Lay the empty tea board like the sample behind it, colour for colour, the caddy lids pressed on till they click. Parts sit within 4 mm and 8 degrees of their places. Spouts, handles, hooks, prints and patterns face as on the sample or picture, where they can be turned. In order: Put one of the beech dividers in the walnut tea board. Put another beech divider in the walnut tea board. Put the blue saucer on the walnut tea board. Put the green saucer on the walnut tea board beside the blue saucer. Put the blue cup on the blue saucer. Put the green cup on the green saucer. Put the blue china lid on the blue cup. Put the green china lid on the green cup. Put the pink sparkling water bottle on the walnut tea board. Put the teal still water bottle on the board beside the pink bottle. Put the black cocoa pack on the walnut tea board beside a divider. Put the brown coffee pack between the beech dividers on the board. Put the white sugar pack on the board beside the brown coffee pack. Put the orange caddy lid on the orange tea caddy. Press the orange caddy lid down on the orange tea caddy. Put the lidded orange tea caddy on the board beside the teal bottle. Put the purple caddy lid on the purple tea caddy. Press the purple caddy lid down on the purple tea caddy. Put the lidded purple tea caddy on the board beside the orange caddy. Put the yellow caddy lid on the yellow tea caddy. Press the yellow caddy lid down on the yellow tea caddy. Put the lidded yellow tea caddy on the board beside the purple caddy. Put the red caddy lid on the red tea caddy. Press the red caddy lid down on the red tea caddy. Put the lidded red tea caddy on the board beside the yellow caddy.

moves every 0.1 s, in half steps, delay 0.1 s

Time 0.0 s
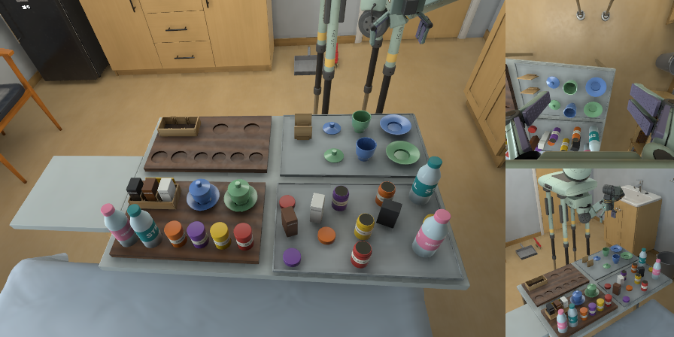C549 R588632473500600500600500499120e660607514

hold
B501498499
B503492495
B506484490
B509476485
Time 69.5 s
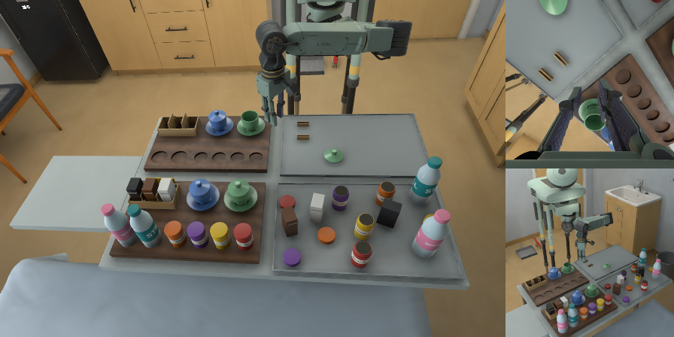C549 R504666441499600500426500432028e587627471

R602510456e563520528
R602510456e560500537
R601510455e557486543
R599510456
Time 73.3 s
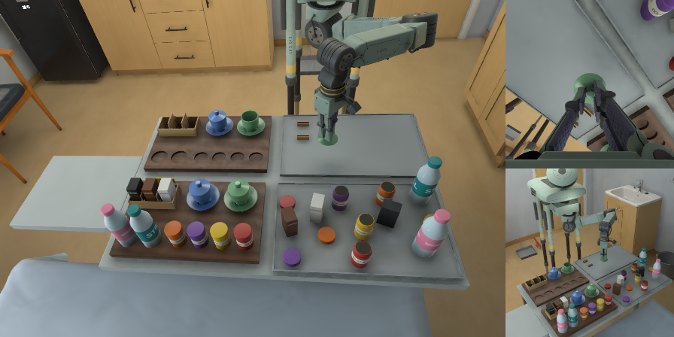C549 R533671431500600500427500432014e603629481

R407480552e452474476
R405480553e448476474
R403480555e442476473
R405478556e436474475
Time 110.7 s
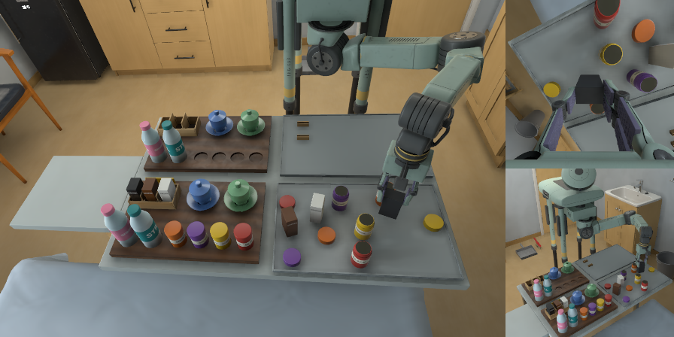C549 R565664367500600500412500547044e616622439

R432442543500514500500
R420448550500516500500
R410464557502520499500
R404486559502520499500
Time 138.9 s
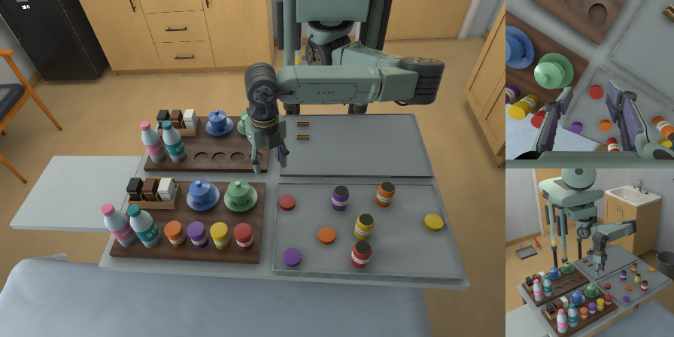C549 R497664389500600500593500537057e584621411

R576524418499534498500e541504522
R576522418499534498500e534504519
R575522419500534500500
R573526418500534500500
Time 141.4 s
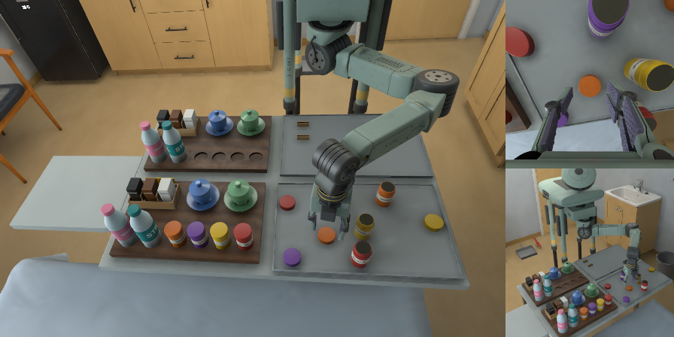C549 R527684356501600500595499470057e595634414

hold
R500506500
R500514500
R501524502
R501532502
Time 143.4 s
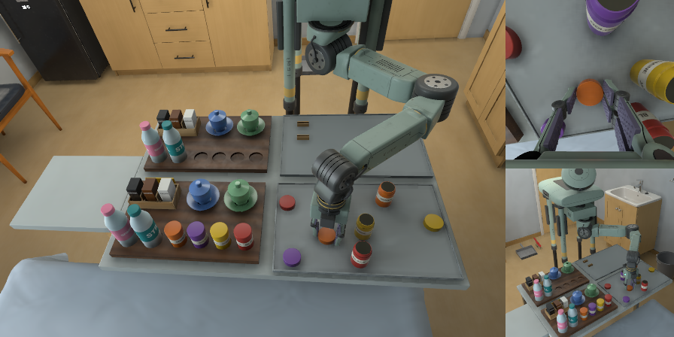C549 R527692356501600500596499471043e596637414

R500494500
R500482500
R500460500
R500436500
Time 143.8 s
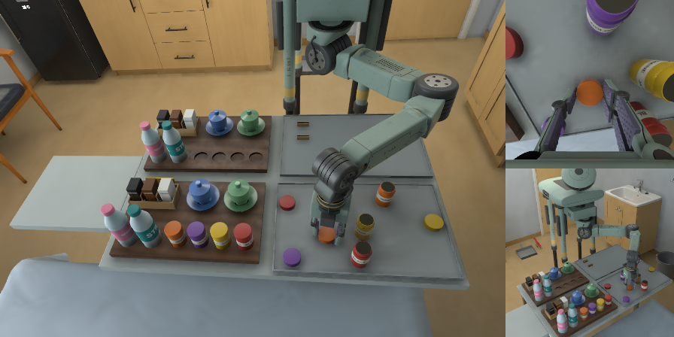C549 R527689356501600500596499471043e595635415

R504416502
R509408506
R528418517
R555442534e541450544
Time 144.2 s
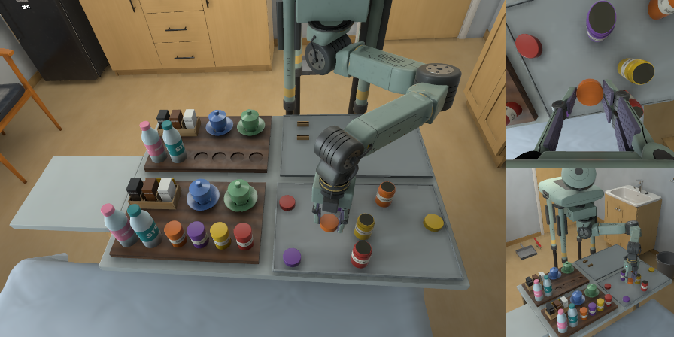C549 R529672357501600500596499470043e596626417

R579464546e563458565
R589480553e571480572
R591488555
R591490555
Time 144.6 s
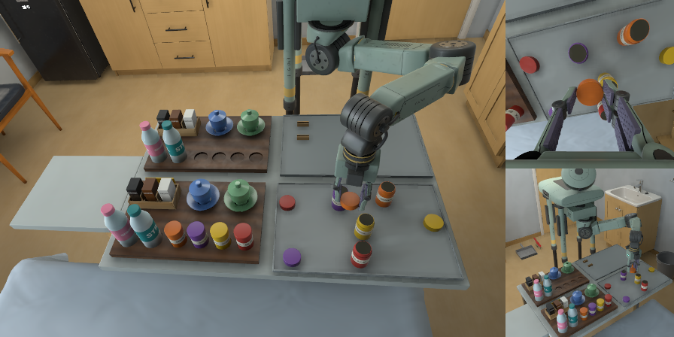C549 R545665367501600499596499471043e610621431

R592490553
R589492553
R572510543
R550536530
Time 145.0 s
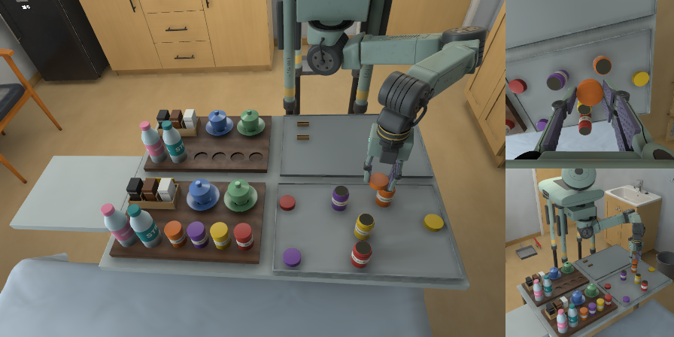C549 R564663378501600500596499471043e621623447

R530548517
R512540506
R501524502
R500512500
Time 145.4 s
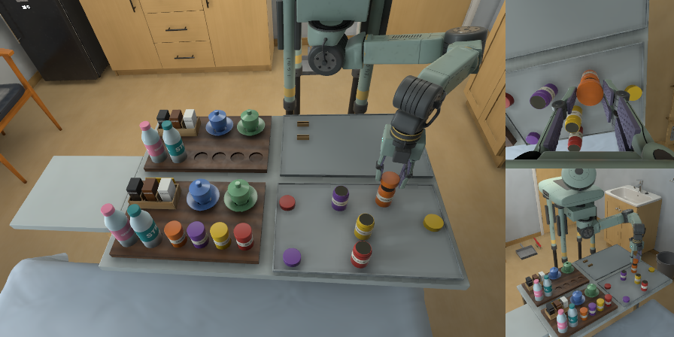C549 R569671382501600500596500470043e624628451

hold
hold
hold
hold
R500508500
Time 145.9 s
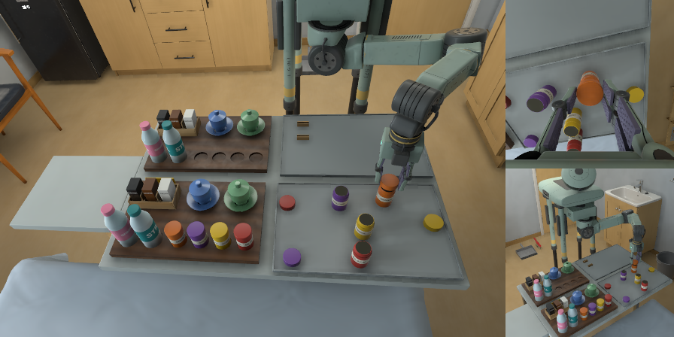C549 R569672382501600500596499470043e624628451

R500518500
R500526500
R500528500
R502526499
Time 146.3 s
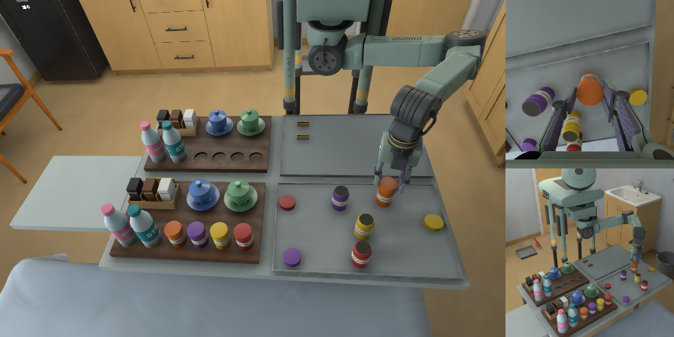C549 R569677382501600500596499471043e625630451

R500522500
R501522502
R500526500
R500524500
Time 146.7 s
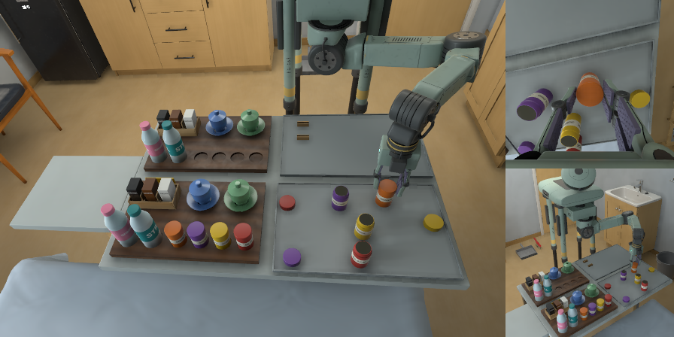C549 R569679382500600500596499471044e625632451

hold
R500504500
R500492500
R500470500
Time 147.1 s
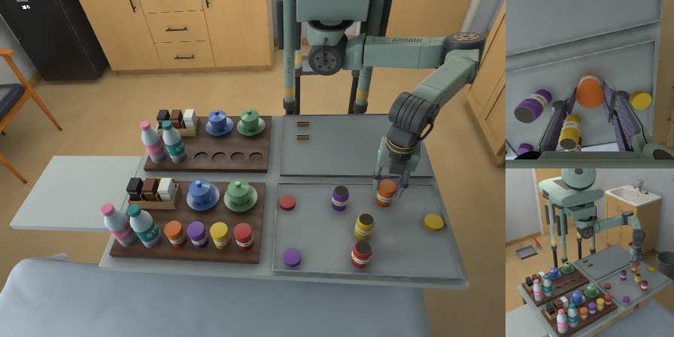C549 R569679382501600500596499471043e625632451

R500452500
R498454501
R500470500
R500486500
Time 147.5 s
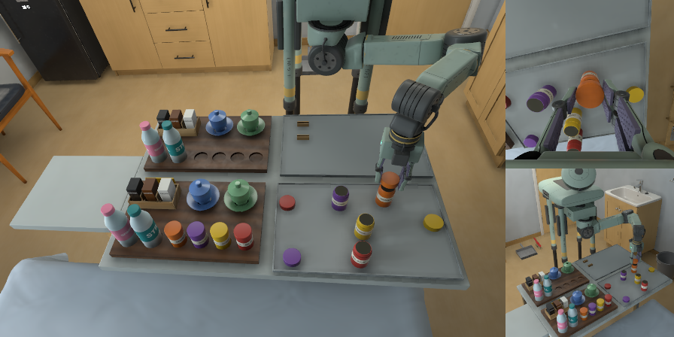C549 R569671382501600500596499470043e624627451

hold
hold
hold
R500512500
R500524500
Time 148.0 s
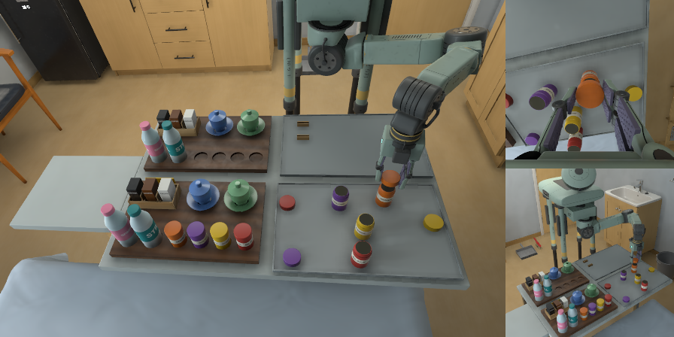C549 R569670382501600500596499470043e624627451

R502536499
R500540500
R501536502
R501522502498500501510
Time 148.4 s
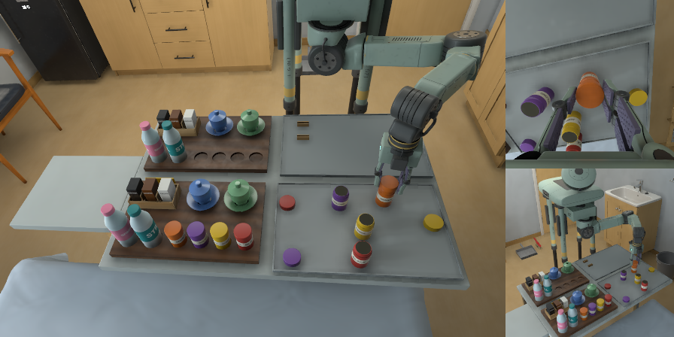C549 R569678382501600500596499471043e625631451

R500510500
hold
hold
R500498500
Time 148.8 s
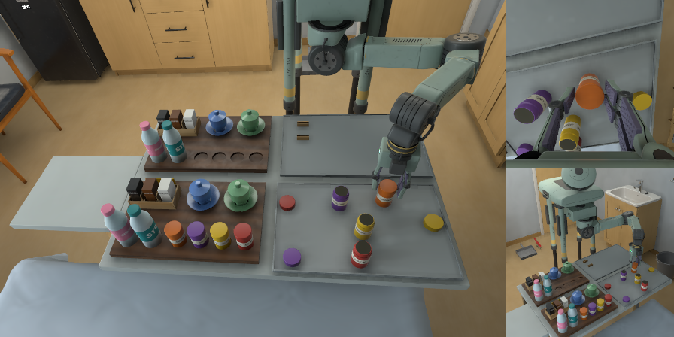C549 R569680382500600500596500471053e625632451

R500488500
R500478500
R500474500
R500476500
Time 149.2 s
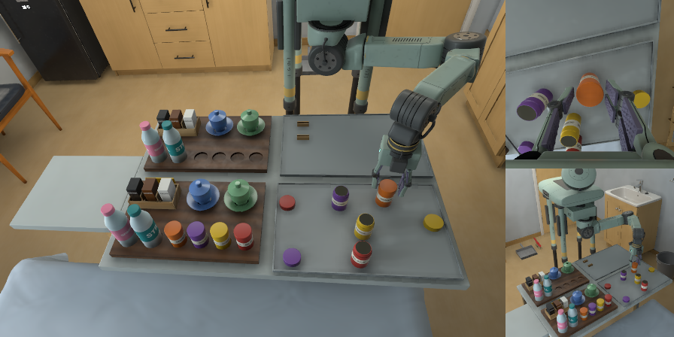C549 R569677382500600500596500471053e625630451

R500484500
hold
hold
R500500500502500499467
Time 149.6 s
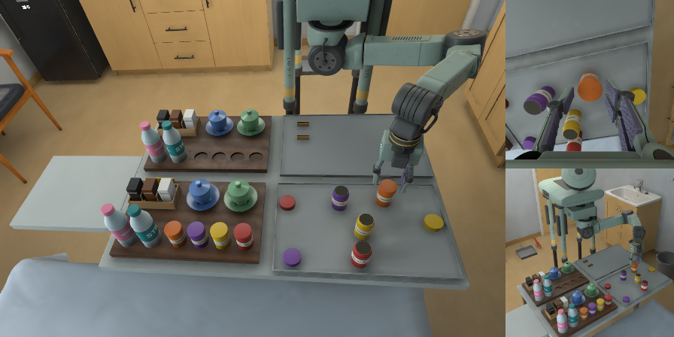C549 R569674382500600500596500471053e625629451

hold
R500500500500500500500
hold
hold
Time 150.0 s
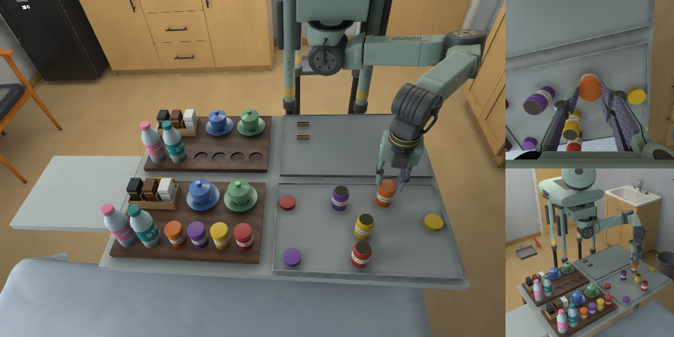C549 R569674382500600500596500471029e625629451

hold
hold
R500506500
R502512499
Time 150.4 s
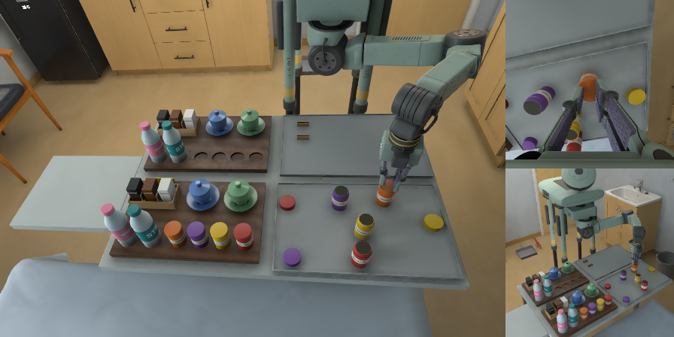C549 R569675382500600500596500470020e625630451

R502518499
R500522500
R500528500
R500532500
